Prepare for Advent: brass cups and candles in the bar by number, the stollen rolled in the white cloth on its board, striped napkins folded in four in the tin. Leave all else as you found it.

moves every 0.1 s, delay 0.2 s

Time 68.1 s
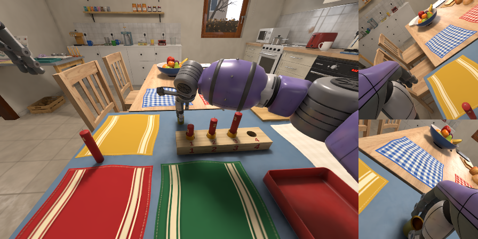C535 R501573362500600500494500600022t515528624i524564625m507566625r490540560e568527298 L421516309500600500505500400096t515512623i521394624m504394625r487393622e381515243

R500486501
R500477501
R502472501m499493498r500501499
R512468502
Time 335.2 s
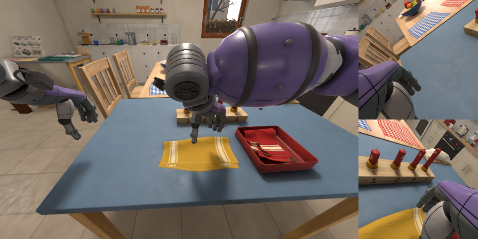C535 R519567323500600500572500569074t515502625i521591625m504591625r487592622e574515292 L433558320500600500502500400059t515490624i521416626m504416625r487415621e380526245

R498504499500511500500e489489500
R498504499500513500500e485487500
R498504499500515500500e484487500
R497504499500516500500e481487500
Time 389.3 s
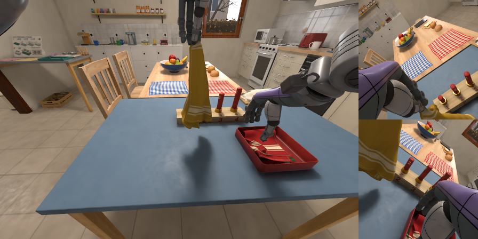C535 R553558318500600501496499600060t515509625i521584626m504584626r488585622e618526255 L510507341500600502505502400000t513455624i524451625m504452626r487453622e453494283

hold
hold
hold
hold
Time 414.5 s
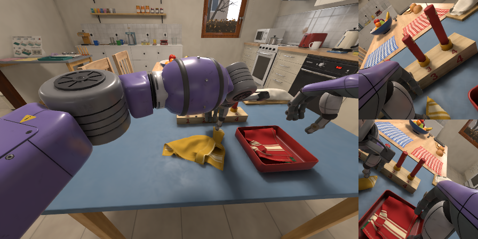C535 R581553317499600501496499600040t515519624i521574625m504574625r488575622e625532236 L536577349500600502505502400041t516482624i521426625m503426626r488427621e467528294

hold
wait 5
L496496498501500500500
L492491495502499500500
L488485492503498500500
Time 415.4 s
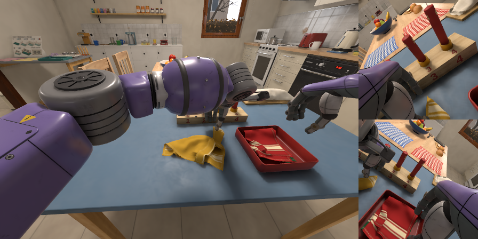C535 R581553317499600501496499600040t515519624i521574625m504574625r488575622e625532236 L535576348500600502505502400040t515481624i521425625m503426626r488425621e466528294

L484482489503497500500
L477480486504497501500
L470482484505496501500e470483499
L466488483507493502500
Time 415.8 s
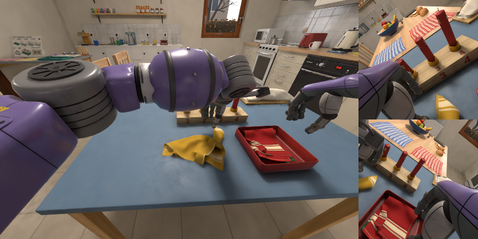C535 R581553317499600501496499600040t515519624i521574625m504574625r488575622e625532236 L529569345500600507508507401040t515481624i521425625m503426626r488425621e458524294

L464494483508491502500
L464500483508491502500
L461502483507491503500
L461503483507492503500e475497496
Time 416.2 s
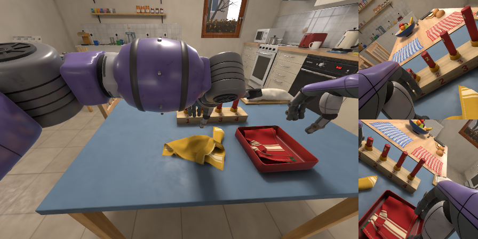C535 R581553317499600501496499600040t515519624i521574625m504574625r488575622e625532236 L514566338496598518519518404040t515481624i521425625m503426626r488425621e446520293

L462503483507492503500e476496495
L463504484508491503500e478497495
L465506485508491503500e483494495
L469512486507492502500e487493495
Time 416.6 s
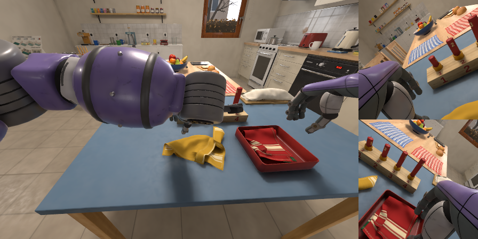C535 R581552317499600501496499600040t515519624i521574625m504574625r488575622e625532236 L498567331491595528529530409040t515481624i521425625m503426626r488425621e435518291

L474516489505494502500e490498497
L481521492e493505499
L488525495
L495522498
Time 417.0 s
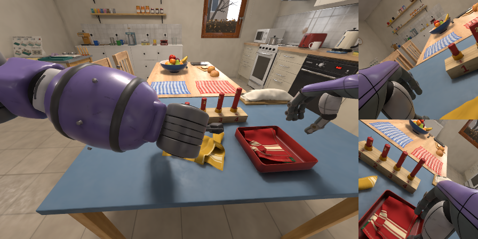C535 R581553317499600501496499600040t515519624i521574625m504574625r488575622e625533236 L487573327486593535536538414040t515481624i521425625m503426626r488425621e430518290

L498517499
L500512500e503504502
Re500499500 L500509500e505497501
L500506500e504495500
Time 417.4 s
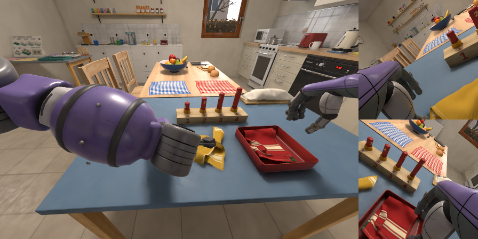C535 R581553317499600501496499600040t515519624i521574625m504574625r488575622e625533237 L486580326486593534536537414040t515481624i521425625m503426626r488425621e430522291

L500504500e505492499
Re500500500 L500505500500500500500
L500501500
L498501496
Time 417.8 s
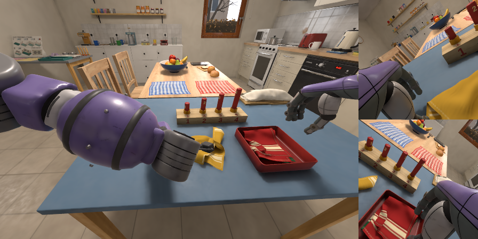C535 R581553317499600501496499600040t515519624i521574625m504574625r488575622e625532236 L486583327486593535535538414040t515481624i521425625m503426626r488425621e432520291

L497500493
L496500489e498497499
L495500486t500501500e497497499
Re500500500 L493500484e500491498
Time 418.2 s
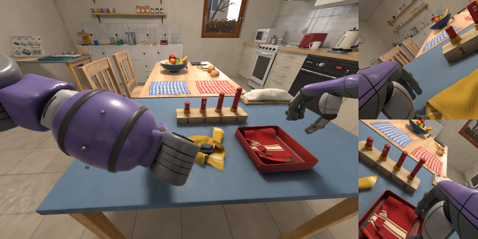C535 R581553317499600501496499600040t515519624i521574625m504574625r488575622e625532236 L485583324486593535536537414039t515480624i521425625m503426626r488425621e431520291

L493500483t500502501e501488497
L493500483t500503501e501488497
L493502483t500501500e499497499
Re500501500 L494501485e498499499
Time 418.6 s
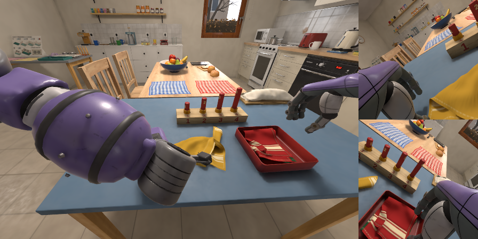C535 R581553317499600501496499600040t515519624i521574625m504574625r488575622e625532236 L482583317486593535535538414039t515480625i521425625m503426626r488425621e431516290

L495500487
L496501490
L497500494
Lt499502500
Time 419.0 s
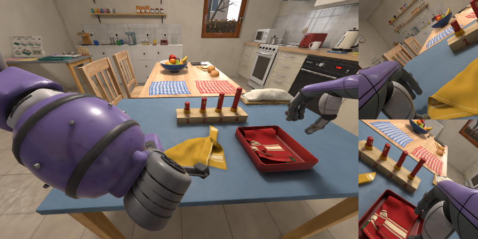C535 R581553317499600501496499600040t515519624i521574625m504574625r488575622e625532236 L480583312486593535535537414039t516480624i521425625m503426626r488425621e430516290

L500500499
hold
hold
L500498500t499499501i500502501m501504500r500502500
L500495500t500493500i500507500m501509499r500508500
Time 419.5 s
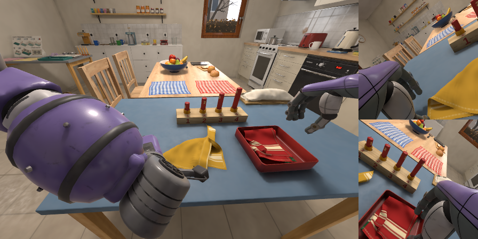C535 R581553317499600501496499600040t515519624i521574625m504574625r488575622e625532236 L479583311486593535536537414040t515481624i521425625m503426626r488425621e430516289

L500492499499502500500t500488500i500512500m500512500r500512500
L501492498498504499500t500488500i500512500m500505500r500511500
L502494498496506499500t500496500i500505500m500505500r500505500
L503497497495509499500t500497500i500503500r500503500
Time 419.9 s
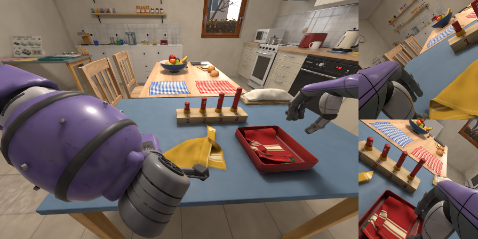C535 R581553317499600501496499600040t515519624i521574625m504574625r488575622e625532236 L480580311486593534534536413022t515472624i521434625m504436625r488434621e428514288

L503499496494511498500t501497499i500503499
L503499495493512498500t500499500i500501500e481493489
L503499495493512498500t500496499i500503499m500502499
L503499495493512498500t501491498i500505499m500503499
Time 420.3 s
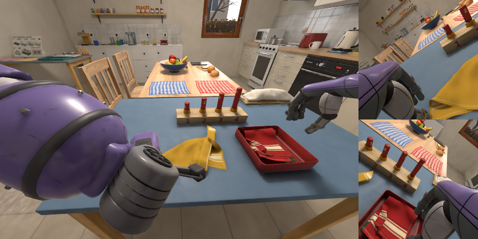C535 R581553317499600501496499600040t515519624i521574625m504574625r488575622e625532236 L481580309492596528523529407013t515467624i521440625m504439625r488439621e421512285

L503499496493511498500t500500501i500499500m500499500
L503500496494510499500t500503501m500499501e483507493
L502504498e489513499
L500509499499502499500e495516502
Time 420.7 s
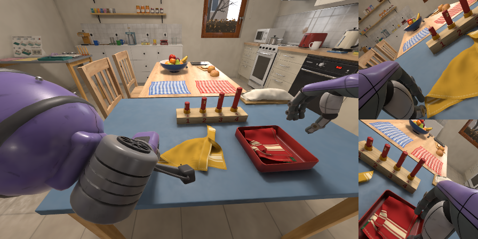C535 R581553317499600501496499600040t515519624i521574625m504574625r488575622e625532236 L482579307498598519508519402008t515464624i521441625m504440625r488439621e414512281

Re500501500 L501512501
L502510503500500500500
L501509506
L501502509
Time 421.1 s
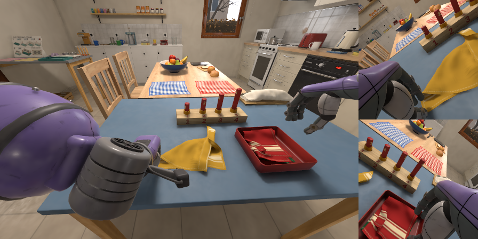C535 R581554317499600501496499600040t515519624i521574625m504574625r488575622e625533236 L483584307500598518505518402013t515467624i521439625m504439626r488439621e413519283

L500502507
L500503503
hold
hold
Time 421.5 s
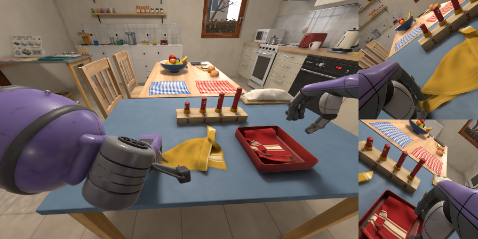C535 R581553317499600501496499600040t515519624i521574625m504574625r488575622e625532236 L483584309499598517505517402013t515467624i521439625m504439626r488439621e413519283

hold
R495501500 L500501501499500500500t500503500i500498500m500497500r500497500
R489503499 L500501502t500510500i500492500m500491500r500491500
R482504498 L500501503498500500500t500516500i500488500m500488500r500490500
R476506498 L500501502497500500500t500517500r500491500
